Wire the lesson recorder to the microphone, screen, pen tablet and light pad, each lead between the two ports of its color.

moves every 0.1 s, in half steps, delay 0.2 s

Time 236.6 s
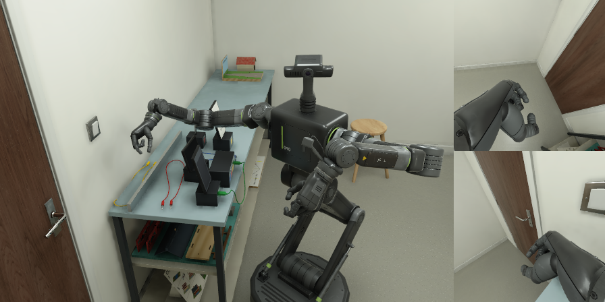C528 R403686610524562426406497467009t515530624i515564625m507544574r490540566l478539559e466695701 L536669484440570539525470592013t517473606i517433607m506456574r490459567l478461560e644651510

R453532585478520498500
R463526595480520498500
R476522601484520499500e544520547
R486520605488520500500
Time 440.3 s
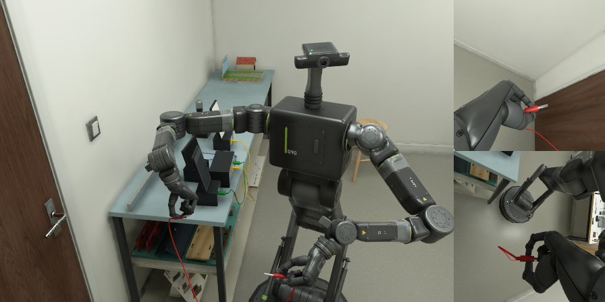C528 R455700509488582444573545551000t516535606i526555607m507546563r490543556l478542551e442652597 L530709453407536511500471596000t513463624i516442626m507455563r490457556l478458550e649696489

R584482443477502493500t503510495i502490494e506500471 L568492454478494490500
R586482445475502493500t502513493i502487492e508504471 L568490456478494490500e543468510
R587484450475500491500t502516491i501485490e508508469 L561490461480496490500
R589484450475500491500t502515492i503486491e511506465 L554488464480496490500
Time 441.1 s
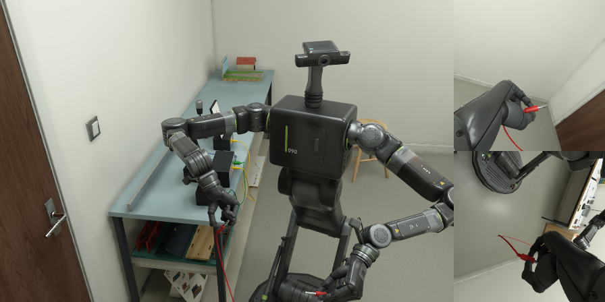C528 R493693484496560420580550533001t519535606i519556608m507546563r490543556l478542551e446654581 L557707434414550491491502600000t513463624i516442626m507455563r490457556l478458550e668682494

R596488470477500493500 L520492492492498498500
R593496473477500491500t503522486i505480485 L513498494
R588496478479502492500t502523485i505479484
R579496483481502494500 L502496500498500498500
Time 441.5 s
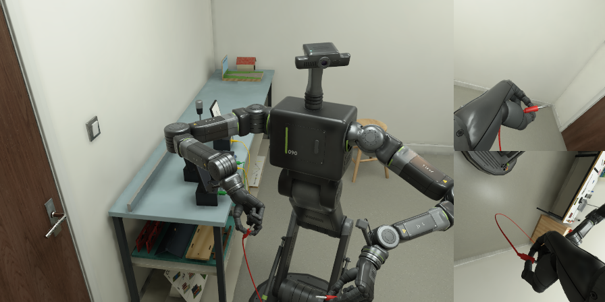C528 R513691476498547412583550525000t519536606i519556608m507546563r490543556l478542551e450656573 L561706431415551487489507599000t513463624i516442626m507455563r490457556l478458550e670681495

R568496487483500495500t502521486i505480485 L499496504
R557498491487500495500t502517490i504483489m500500499r500500499e518508471
R546496493489500496500t501512493i503487492m500500498r500501498l500500499
R538496495491500496500t501509495i502490494m500500499
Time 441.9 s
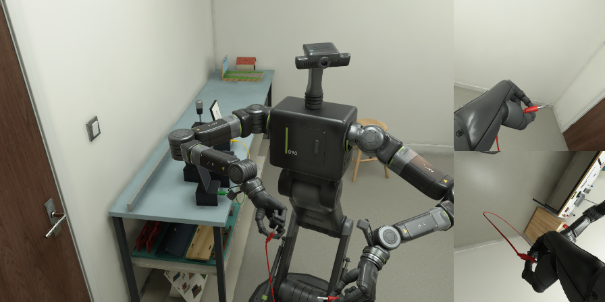C528 R527690473499537407585550519000t519536606i519557608m507546563r490543556l478542551e453658567 L562706431416552487489508599000t513463624i516442626m507455563r490457556l478458550e670681495

R527498497493500497500r500500499
R516498499t501510495m500500501r500500501l501500501
R508498502
hold
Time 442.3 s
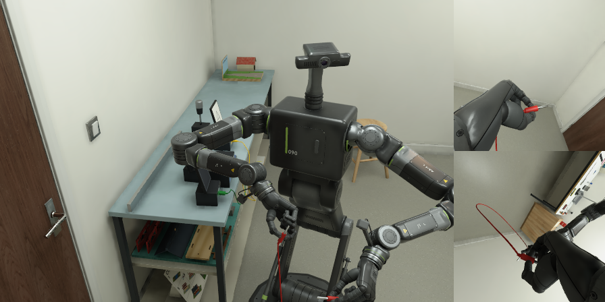C528 R534690471499532405586549516001t519535606i519556608m507546561r490544554l478542550e456660562 L562706431416552487489508599000t513463624i516442626m507455563r490457556l478458550e670681495

hold
hold
hold
hold
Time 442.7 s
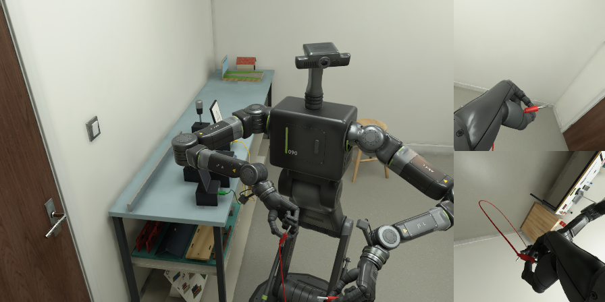C528 R535690471499532405586549516001t519535606i519556608m507546562r490544556l478543551e457661562 L562706431416552487489508599000t513463624i516442626m507455563r490457556l478458550e670681495

R497496506 L497496506
R497496507 L497496507
hold
hold
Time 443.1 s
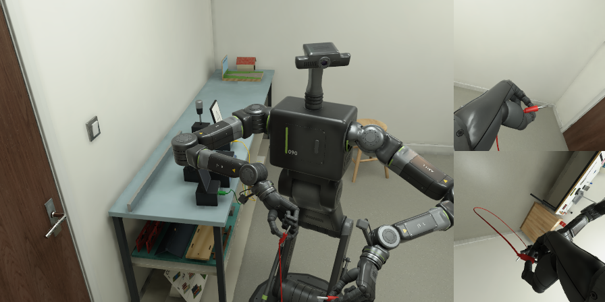C528 R534690471499532405586549516001t519535606i519556608m507546562r490544556l478543551e456660562 L561706431416552487489508599000t513463624i516442626m507455563r490457556l478458550e670681495

hold
hold
hold
B498499499
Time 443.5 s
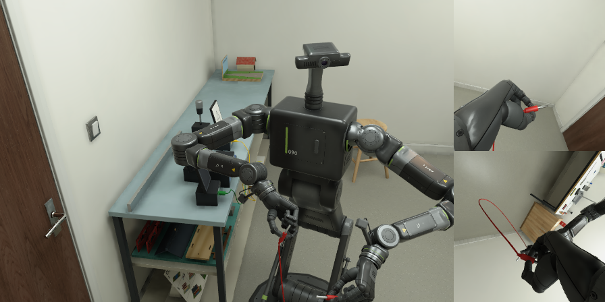C528 R534690472499532405586549516001t519535606i519556608m507546562r490544556l478543551e456660562 L561706432416552487489508599000t513463624i516442626m507455563r490457556l478458550e670681495

B491496496
B480491492
B469487488
B460483484
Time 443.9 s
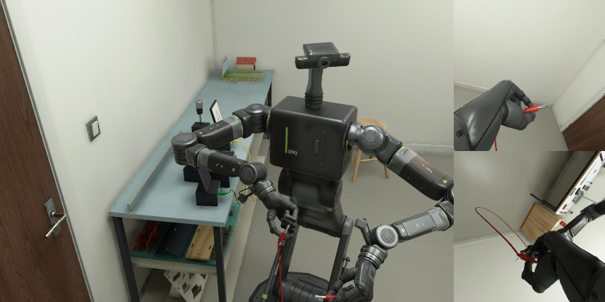C528 R533691475498532405586548515001t519535606i519556608m507546562r490544556l478543551e456660568 L560707435416552488491507599000t513463624i516442626m507455563r490457556l478458550e670681498

B452479481
R499498504 B446477478
B442475476
B439474475
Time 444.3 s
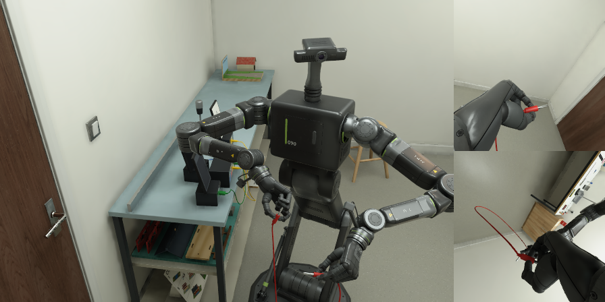C528 R531690500493532405587549510001t519535606i519556608m507546562r490544556l478543551e458660596 L555706458415552492496508600000t513463624i516442626m507455563r490457556l478458550e668681514

B439474475
B440475475
B443476476
B448478479
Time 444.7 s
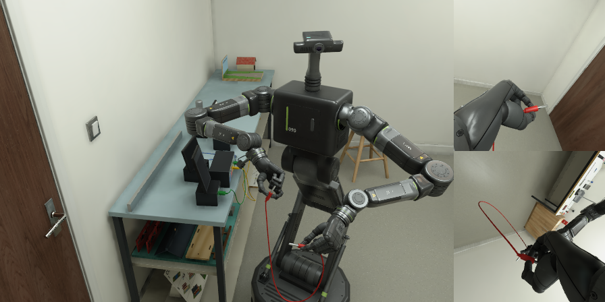C528 R528690532486532406587549503001t519535606i519556608m507546562r490544556l478543551e464660632 L550706488415552499503508600000t513463624i516442626m507455563r490457556l478458550e667681535

B455481482
B463485485
R497500495500500500500 B473488489
R497502493 B483492493
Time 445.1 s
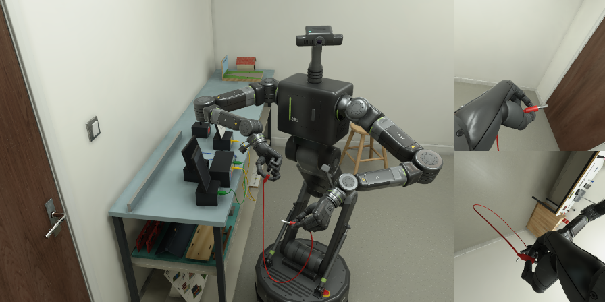C528 R529689557480531407587549498001t519535606i519556608m507546562r490544556l478543551e470660660 L548705512415552503509508599000t513463624i516442626m507455563r490457556l478458550e667681551

B493496497
B494496497
B488491494
B478484489
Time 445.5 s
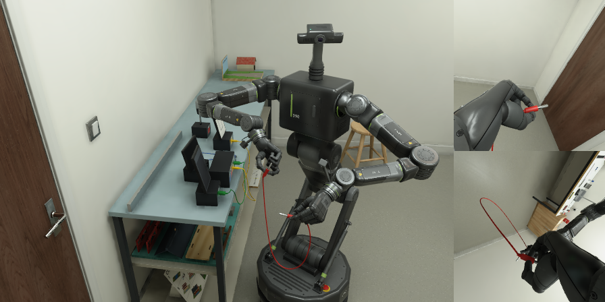C528 R529690562479532407587549497001t519535606i519556608m507546562r490544556l478543551e472661667 L547706517415552505510508599000t513463624i516442626m507455563r490457556l478458550e666681556

B468478485
B459472481
B453468479
Rt500510495i502489493r500499500l500499500 B449465477
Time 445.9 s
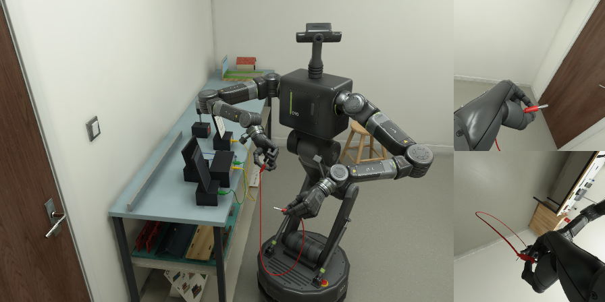C528 R527690576476532408587549494001t519535606i519556608m507546562r490544556l478543551e473661681 L543706530415552508514508599000t513463624i516442626m507455563r490457556l478458550e665681563

B447463475
B446463474
B447463475
B449465476
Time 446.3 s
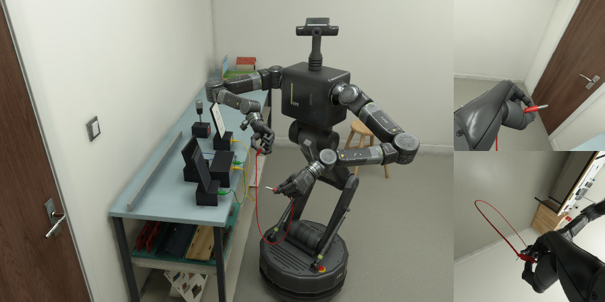C528 R525690608469532410586549488001t518535606i519556608m507546562r490543556l478542551e479661714 L538706561416552514521508597000t513463624i516442626m507455563r490457556l478458550e662681584

B453467478
B458471481
B467477485
B475483488
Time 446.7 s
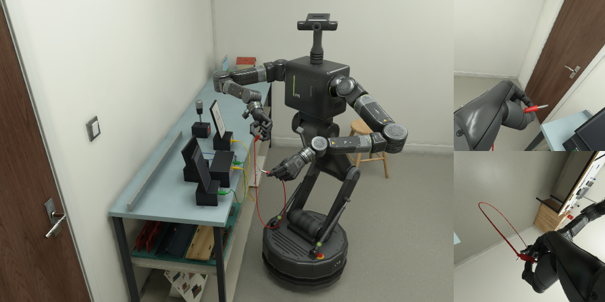C528 R526690639463531412585549482001t518535606i519556608m507546562r490543556l478542551e487661748 L535706591417552520528508596000t513463624i516442626m507455563r490457556l478458550e660681606

B484489492
L497502493502500500500
hold
hold
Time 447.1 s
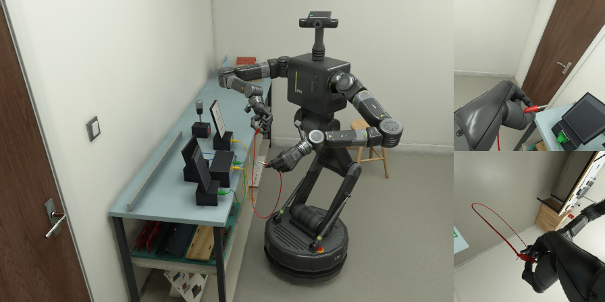C528 R527690653460531414585549479001t518535606i519556608m507546562r490543556l478542551e492661766 L535705605418552522531508595000t513463624i516442626m507455563r490457556l478458550e660681617

hold
hold
hold
hold
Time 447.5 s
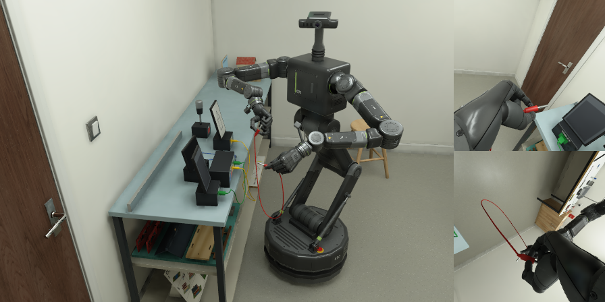C528 R526690650461532414585549479001t518535606i519556608m507546562r490543556l478542551e492661766 L535706603417552523531507595000t513463624i516442626m507455563r490457556l478458550e660681617

hold
hold
hold
hold
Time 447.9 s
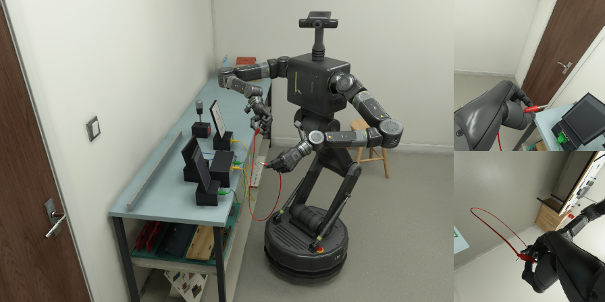C528 R526690651461532414585549479001t518535606i519556608m507546562r490543556l478542551e492661766 L535706604417552523531507595000t513463624i516442626m507455563r490457556l478458550e660681617

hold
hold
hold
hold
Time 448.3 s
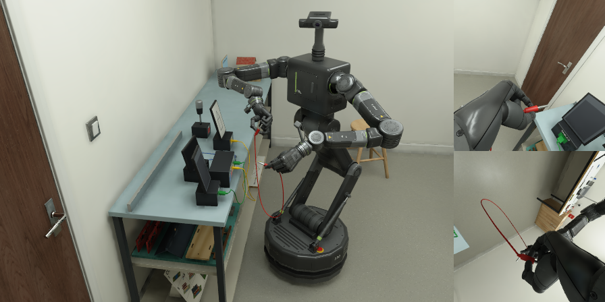C528 R526690651461532414585549479001t518535606i519556608m507546562r490543556l478542551e492661766 L535706604417552523531507595000t513463624i516442626m507455563r490457556l478458550e660681617

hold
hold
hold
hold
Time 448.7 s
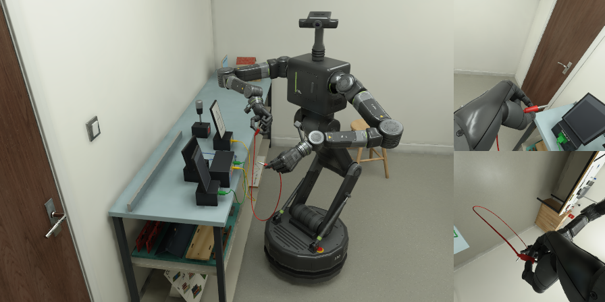C528 R526690651461532414585549479001t518535606i519556608m507546562r490543556l478542551e492661766 L535706604417552523531507595000t513463624i516442626m507455563r490457556l478458550e660681617

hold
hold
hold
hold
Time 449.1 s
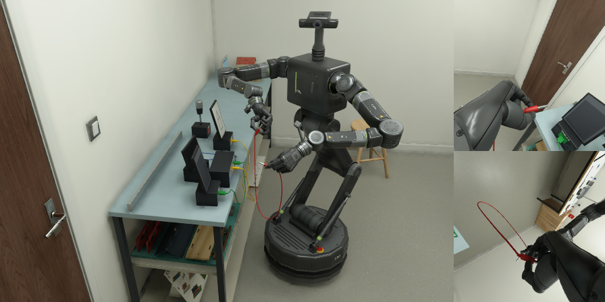C528 R526690651461532414585549479001t518535606i519556608m507546562r490543556l478542551e492661766 L535706604417552523531507595000t513463624i516442626m507455563r490457556l478458550e660681617

R498494500501506494500 L498498508500500498500
R494492497505512487500 L495500513501500494500
R489490492508520479500 L494500521503500493500
R488488489511524476500 L493502525504500491500
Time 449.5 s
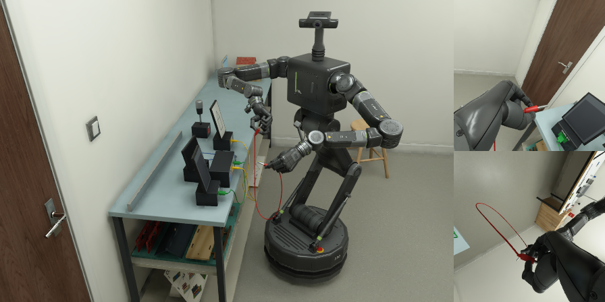C528 R526690651459533415586547477001t518535606i519556608m507546562r490543556l478542551e492661766 L535706604418552523531507595000t513463624i516442626m507455563r490457556l478458550e660681617

R488488489510526471500 L493504527504502491500
R488488489510526471500 L492504529504502491500
R487490491510526471500 L492504529506500491500
R488488489510526471500 L494504529506500491500
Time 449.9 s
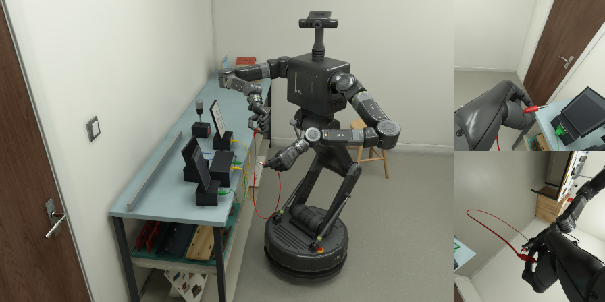C528 R523688648453549427588531464001t518535606i519556608m507546562r490543556l478542551e493660761 L533708609422557525531501595000t513463624i516442626m507455563r490457556l478458550e657681616

R490492490510526469500 L494506529504500489500
R490492490508526471500 L497506528504500489500
R492494490508524469500 L497506528504500491500
R489494492508524471500 L497508528504500491500
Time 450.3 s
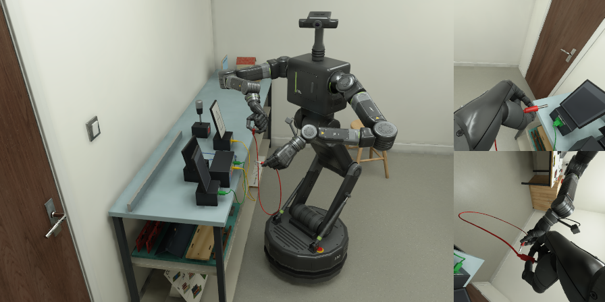C528 R521688646452562438586518451001t518535606i519556608m507546562r490543556l478542551e494660758 L532709614426561527531496595000t513463624i516442626m507455563r490457556l478458550e654682616

R491494492508524471500 L496508530504500491500
R494494491508526471500 L498506530504500491500
R494494491506526469500 L498506530504500491500
R494496491506524469500 L498506530504498491500
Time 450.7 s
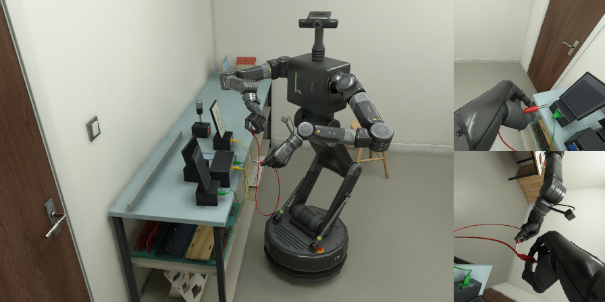C528 R519687644458577452577502436001t518535606i519556608m507546562r490543556l478542551e496661754 L531712620430566529531490595000t513463624i516442626m507455563r490457556l478458550e650684616

R494496491506524469500 L498508530504498491500
R496496491506524469500 L498508530504500491500
R496498491506526471500e505498487 L498510530504500491500e480502498
R498498491506526471500e504496491 L498510530504498491500
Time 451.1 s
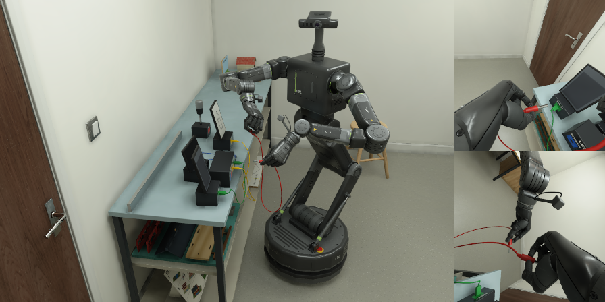C528 R518687642468586461565491425001t518535606i519556608m507546562r490543556l478542551e497662751 L531713625434569530529486595000t513463624i516442626m507455563r490457556l478458550e646686616

R498498491506524471500 L500508531502498490500
R497498493506524469500 L500508533502498490500
R499500494504526468500 L500510533502498490500
R500498492504526470500 L498510532502498492500
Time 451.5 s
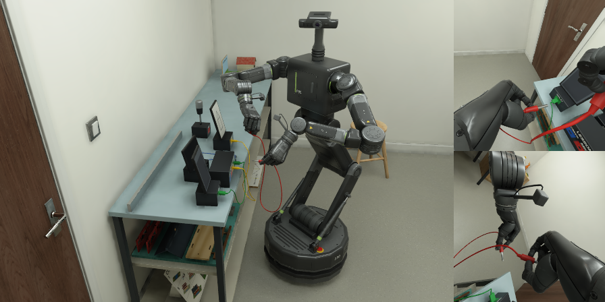C528 R518688640481594470548482414001t518535606i519556608m507546562r490543556l478542551e498661749 L531716631438572531527482595000t513463624i516442626m507455563r490457556l478458550e642686616

R500500492504526470500 L498508530502498492500
R502500492506526471500 L500510531502498492500
R502502492506526471500 L500510533502496490500
R502502492504526470500 L497512534502496492500
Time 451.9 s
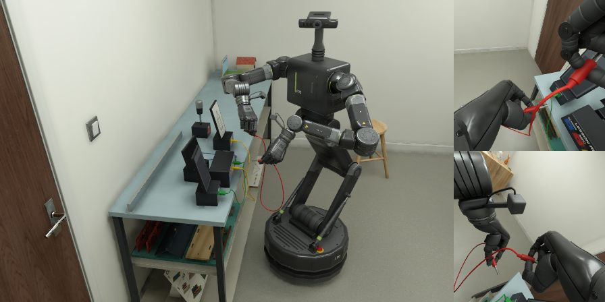C528 R518688638497597476526477406001t518535606i519556608m507546562r490543556l478542551e499663747 L530718637442575531524479595000t513463624i516442626m507455563r490457556l478458550e637689617

R503502494504526470500 L498510532500496492500
R503502494504526470500 L498512532500498492500
R503502494506526471500 L496510532499498494500
R503504493506528471500 L496512532497496493500
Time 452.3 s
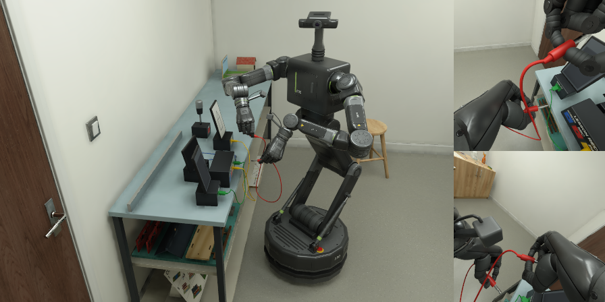C528 R519689636514597479504478403001t517535606i519556608m507546562r490543556l478542551e500665746 L530721643446578531520477595000t513463624i516442626m507455563r490457556l478458550e632692618

R505504493505528473500 L496514532497496493500
R507504495503528472500 L494514533497496495500
R507504495503526472500 L492514531497496495500
R507506495506526471500e503506496 L492514531497496495500e469510512
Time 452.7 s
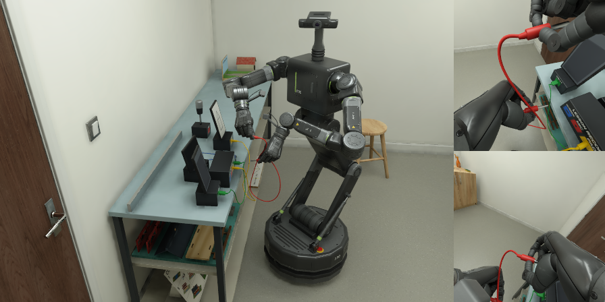C528 R521691634531592478478485404001t517535606i519556608m507546562r490543556l478542551e501668744 L529725649449581528517477596000t513463624i516442626m507455563r490457556l478458550e624696621

R507506495506528471500 L492516529494498497500
R507506495506528471500 L492516529494498497500
R509508498506528471500 L490516529494496497500
R509508498508528471500 L490518529494496499500
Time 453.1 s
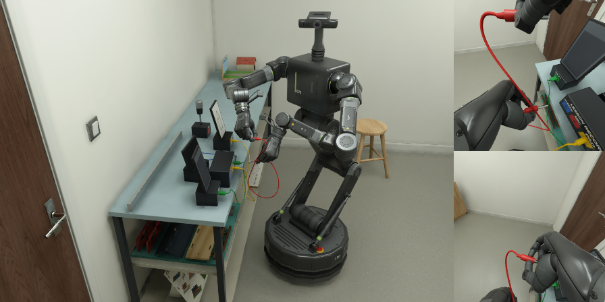C528 R523692632544586475460494409001t517535606i519556608m507546562r490543556l478542551e501669744 L527728654450583525515480597000t513463624i516442626m507455563r490457556l478458550e619698623

R509508498507528473500 L488520528494498499500
R511508498507526473500 L489520526494498499500
R511510498508526471500 L489520524494498499500
R510510500508526471500 L490522522494498499500
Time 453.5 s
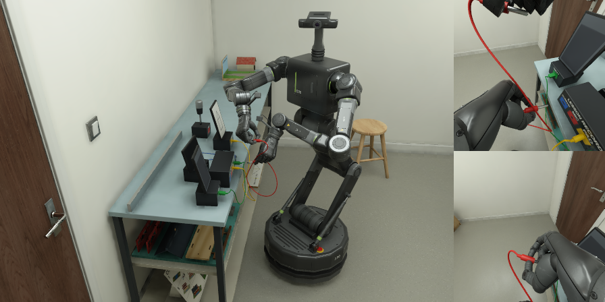C528 R525694631555578469443508418001t517535606i519556608m507546562r490543556l478542551e502672743 L525732659451585521512483598000t513463624i516442626m507455563r490457556l478458550e614701627

R510512500508528471500 L488520522494498499500
R510512500508528471500 L488522522494498499500
R512512500508526471500 L488522522494498501500e476506518
R512514502508526471500e504512501 L488524520494498501500
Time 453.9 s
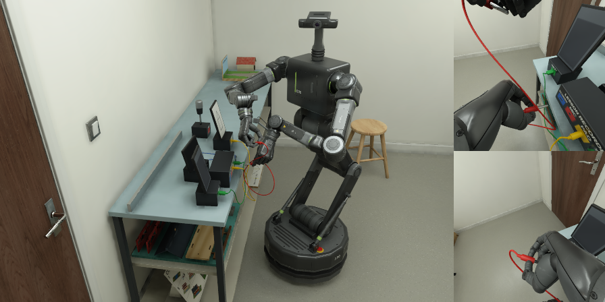C528 R527696630564566461431528433001t517535606i519556608m507546562r490543556l478542551e504676743 L522738664452586516510487599000t513463624i516442626m507455563r490457556l478458550e608705633

R511516504510526471500 L486522518494498501500
R509516504510526471500t502510496 L486522518494498499500
R509518506510526471500 L487524516492498498500
R511518506510526471500 L485524515494498501500
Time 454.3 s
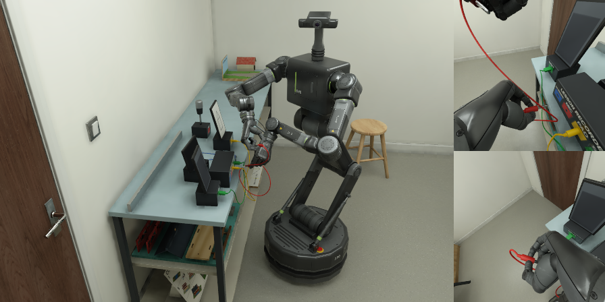C528 R529699630569555453428547449001t518535606i519556608m507546562r490543556l478542551e505679743 L519743667451587512509492599000t513463624i516442626m507455563r490457556l478458550e604706637

R511520508510524471500 L485524513494498501500
R511522508510524469500 L485526513494500501500
R508522510508524469500 L486526511494500501500
R508524510510524471500 L486524511494500501500
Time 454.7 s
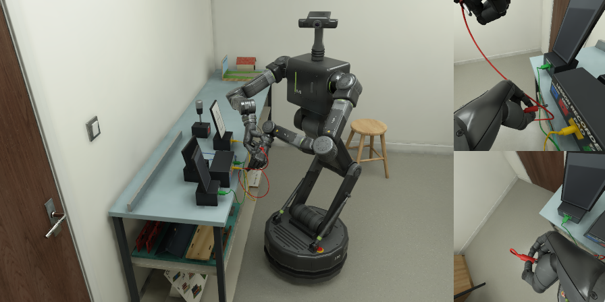C528 R531703631570546445431562464001t518534606i519556607m507546562r490543556l478542551e506682743 L516748669451587508508496600000t513463624i516442626m507455563r490457556l478458550e602708640

R508520510509520477500 L488518508496498501500
R507514507505514483500 L493512507496498501500
L497506504
hold
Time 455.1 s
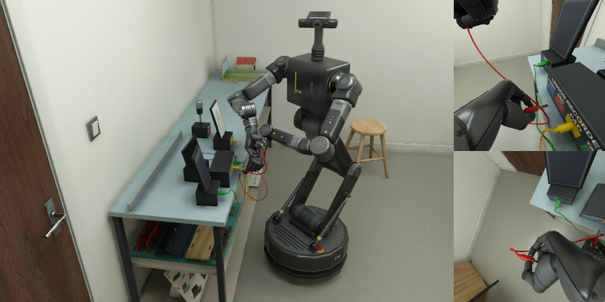C528 R533707632568536437439577478001t518534606i519556607m507546562r490543556l478542551e507687745 L513753671451587504507499600000t513463624i516442626m507455563r490457556l478458550e599710644

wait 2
R502498502
hold
R499492504
R497482507 L504498501
R494468511498500502500 L508498500
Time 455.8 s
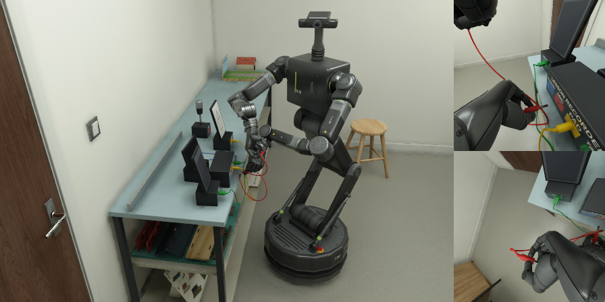C528 R533708632568535436441578480001t518534606i519556607m507546562r490543556l478542551e508689745 L513754671451587503507500600000t513463624i516442626m507455563r490457556l478458550e599711645

R491458515e484478511 L513498498
R486448520497502504500 L516498499
R481438525497502504500 L521498498
R474430530497500504500 L525498497e513496484
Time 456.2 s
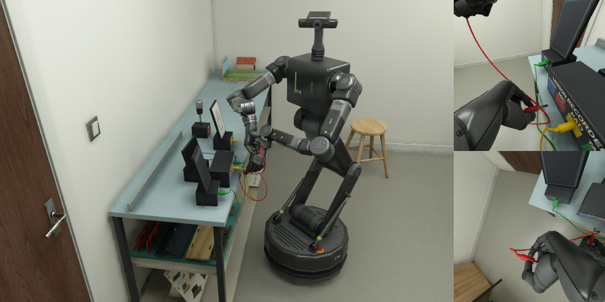C528 R531703634568535435440577479001t518534606i519556607m507546562r490543556l478542551e506686746 L514753671451587503507500600000t513463624i516442626m507455563r490457556l478458550e600711644

R469422535495500503500 L525498497
R464422540495500505500 L523498498
R459424541495502505500 L523498498
R455428544497500506500 L518498500
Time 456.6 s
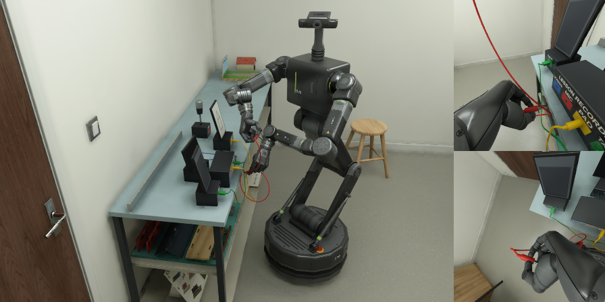C528 R525687640566535433438575478001t518534606i519556607m507546562r490543556l478542551e500679752 L519754670451587503507500600000t513463624i516442626m507455563r490457556l478458550e603711641

R450430545495500505500 L515498499
R444438548495500505500e479468543 L510498500
R439448549495502503500
R433460550497502504500
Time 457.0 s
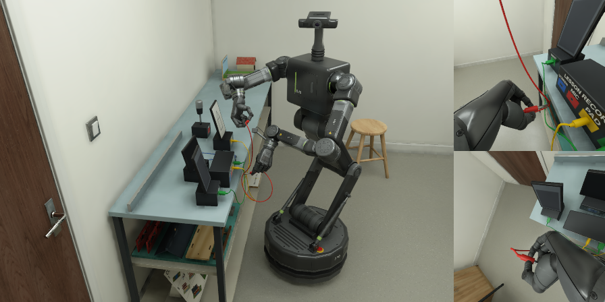C528 R515673649564535432435572476001t518534606i519556607m507546562r490543556l478542551e495672760 L523754669451587503507500600000t513463624i516442626m507455563r490457556l478458550e605711640

R427476551497500506500
R424502546495500505500
R427530539495502505500
R437556531495502503500
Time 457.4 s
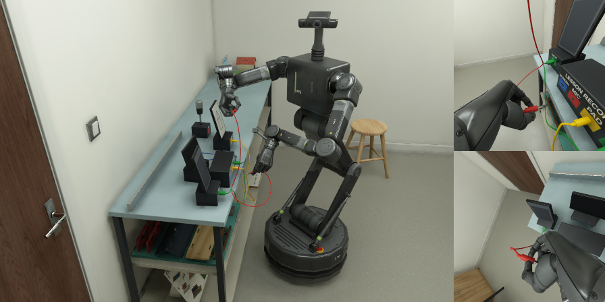C528 R502666658563536431433570475001t518534606i519556607m507546562r490543556l478542551e493670767 L523754669451587503507500600000t513463624i516442626m507455563r490457556l478458550e606711640

R450570519495502505500
R461582511495502505500
R473588505497502506500
R482590500497502506500e513540519
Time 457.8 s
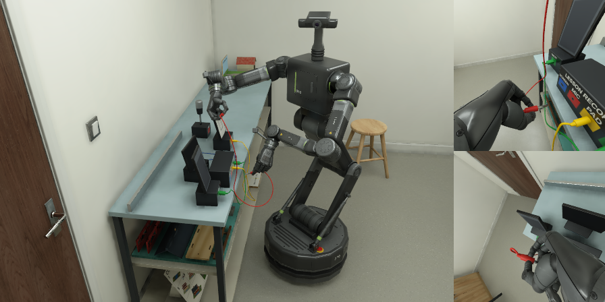C528 R488676664561535429431567473001t518534606i519556607m507546562r490543556l478542551e493676775 L523754670451587503507500600000t513463624i516442626m507455563r490457556l478458550e606711640

R488592498495502505500e515540517
R492592498495502505500
R496590499495502505500
R500586498497502506500
